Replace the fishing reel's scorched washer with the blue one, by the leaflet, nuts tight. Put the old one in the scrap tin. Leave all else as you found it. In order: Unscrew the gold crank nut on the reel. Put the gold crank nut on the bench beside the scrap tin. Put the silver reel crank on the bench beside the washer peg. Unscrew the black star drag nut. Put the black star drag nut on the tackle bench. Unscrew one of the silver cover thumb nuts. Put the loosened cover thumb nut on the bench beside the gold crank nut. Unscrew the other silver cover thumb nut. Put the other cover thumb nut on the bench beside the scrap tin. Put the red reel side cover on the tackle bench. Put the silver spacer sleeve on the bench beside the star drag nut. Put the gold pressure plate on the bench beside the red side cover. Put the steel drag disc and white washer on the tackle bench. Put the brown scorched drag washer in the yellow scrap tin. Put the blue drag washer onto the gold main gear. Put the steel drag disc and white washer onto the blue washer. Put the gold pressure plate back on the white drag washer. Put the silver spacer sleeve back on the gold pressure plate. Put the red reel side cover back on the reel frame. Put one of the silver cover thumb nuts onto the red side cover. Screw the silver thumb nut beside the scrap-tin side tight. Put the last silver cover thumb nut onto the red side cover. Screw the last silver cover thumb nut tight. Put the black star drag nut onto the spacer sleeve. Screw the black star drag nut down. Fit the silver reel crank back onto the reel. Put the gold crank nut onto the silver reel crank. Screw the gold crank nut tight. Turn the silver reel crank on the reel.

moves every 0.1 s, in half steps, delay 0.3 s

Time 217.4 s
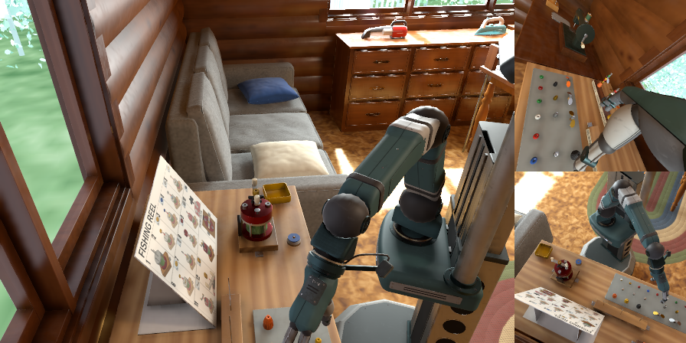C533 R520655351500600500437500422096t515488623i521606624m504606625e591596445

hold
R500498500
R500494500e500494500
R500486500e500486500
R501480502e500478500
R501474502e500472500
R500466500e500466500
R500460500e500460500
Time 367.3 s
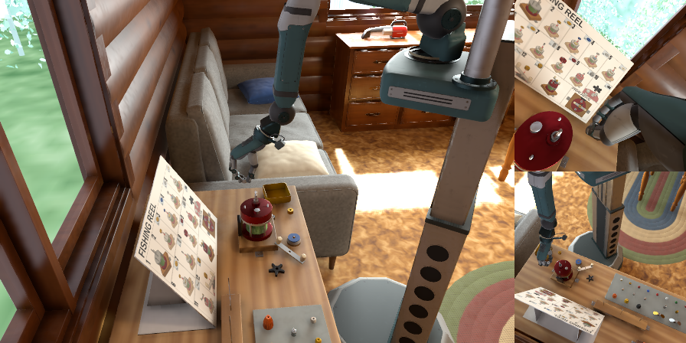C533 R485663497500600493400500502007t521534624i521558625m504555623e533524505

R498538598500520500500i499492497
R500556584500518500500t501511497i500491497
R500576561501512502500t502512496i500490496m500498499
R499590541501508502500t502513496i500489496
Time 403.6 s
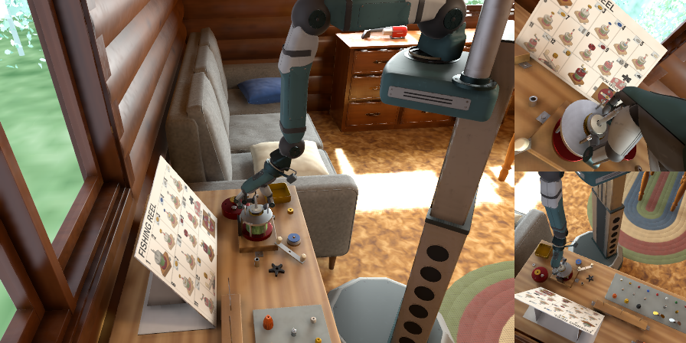C533 R494686484501600490400501495030t516516607i516578608m507544574e530546496

R501498502
Rt500506500i501488500
Rt500501499i500499498
R497500500m500500498
Rt500503498
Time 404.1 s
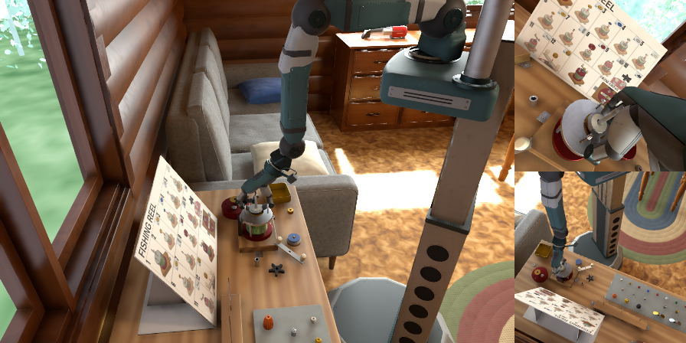C533 R494686484501600490400501495022t516520607i517571608m507544574e530546496

Rt501506498i501496499m500500497
Rt501506498
Rt501506498i501494499m500500498
Rt501507498
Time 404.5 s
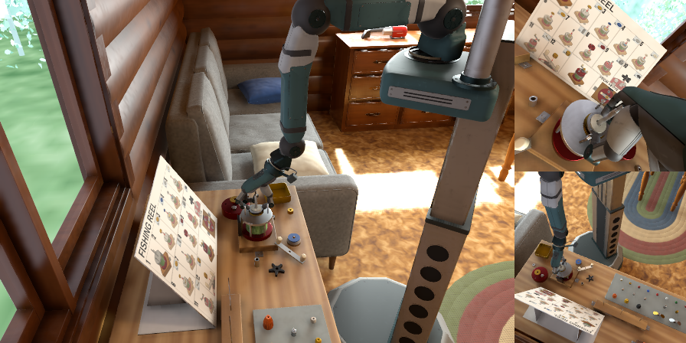C533 R494686484501600490400501495023t516520607i517571607m507544572e530546496

Ri501493498
Rt501508497m500500499
hold
Rt501510497i501492498m500500499
hold
Rt501511496i502491497m500500499
hold
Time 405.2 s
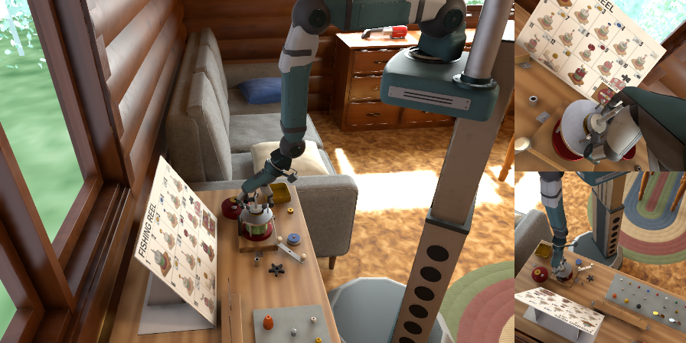C533 R494685484501600490400501495022t516520607i517570607m507544569e530545496

Rt501512496i502490496m500500499
hold
Rt501513495i501488495m500500499
R497498500
R497492500t501514495i502487495
R497482500
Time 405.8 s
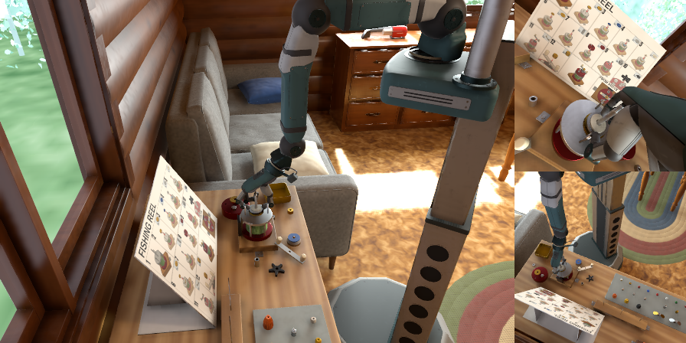C533 R494685484501600490400501495022t516520607i517570607m507544568e530545496

R497472500t502517494i503485494m500501499
R497464500
R497460500
R497460500
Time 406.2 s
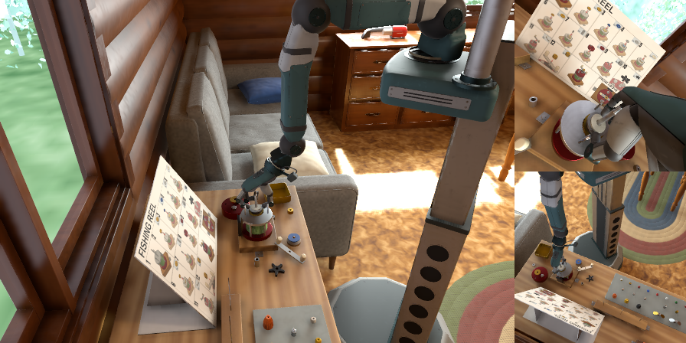C533 R494684484501600490400501495021t516521607i517570608m507544567e530544496

R497458500
R497456500
R497452500
R497448500
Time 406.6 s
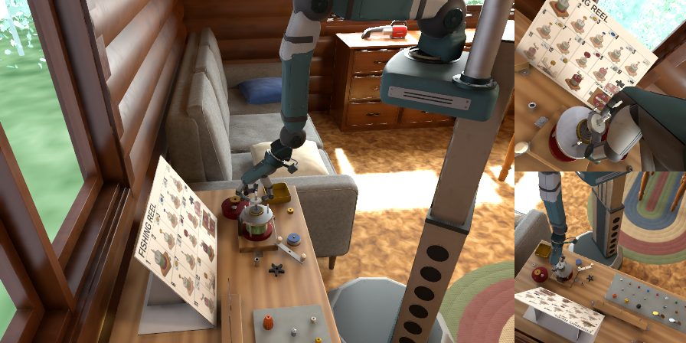C533 R494678484501600490400501495022t516521607i517570608m507545566e531537496

R498450494
R497458487500498500500i502484492m500500499
R495474471500494500500t503517494i503483492
R492492451500490500500
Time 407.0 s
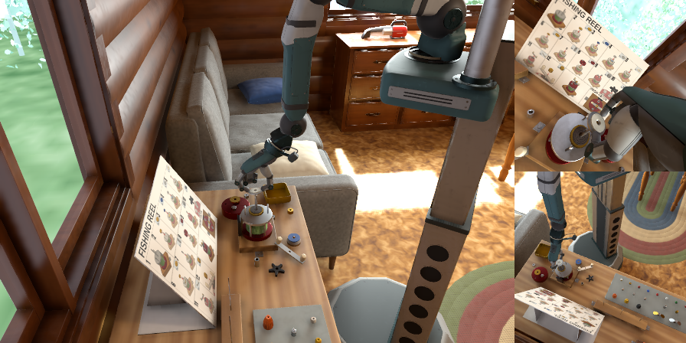C533 R494667484501600490400501495021t516521607i517571609m507545566e533527496

R487506429500486500500t502518493i503482491m500500499
R483510410500482500500
R482514400500480500500t502519493i503481490
R482514395500480500500
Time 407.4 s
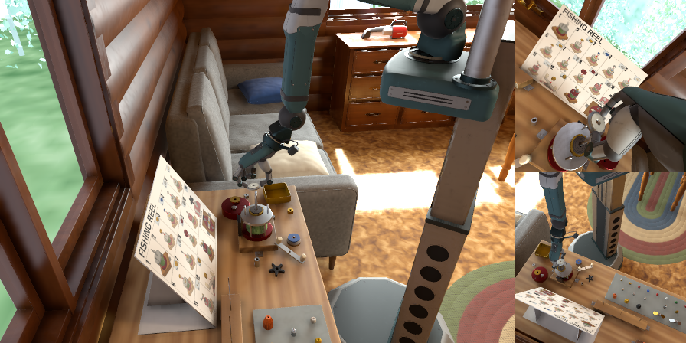C533 R493661478501599490400500491021t517522607i518571609m507545565e535522493

R484524398500482500500t502520493i504480490m500500499
R483536404500484500500
R488554416500486500500t503521492i504479488
R491570433498490501500
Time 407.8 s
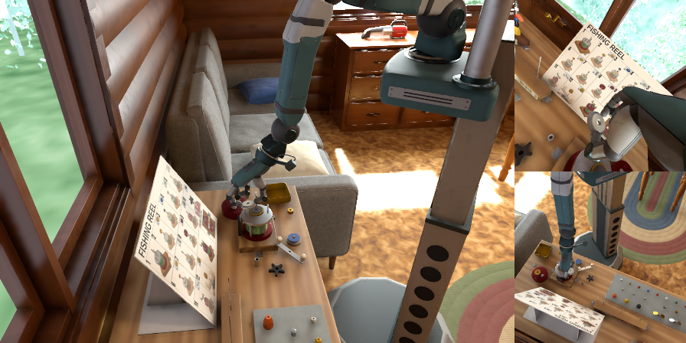C533 R489664459503600491402501478021t517522607i517571609m507545565e537527482

R494586457498494501500
R497598477498496501500
R500602490
R500604497
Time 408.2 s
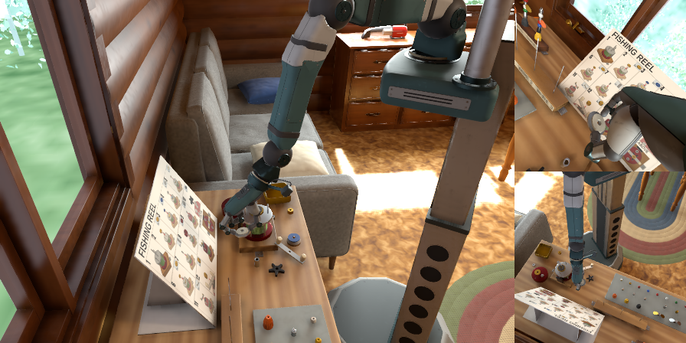C533 R486673443504600491405501469021t517522607i517571609m507545564e538540473

R501598502
R502588503
R501562502
R500530503
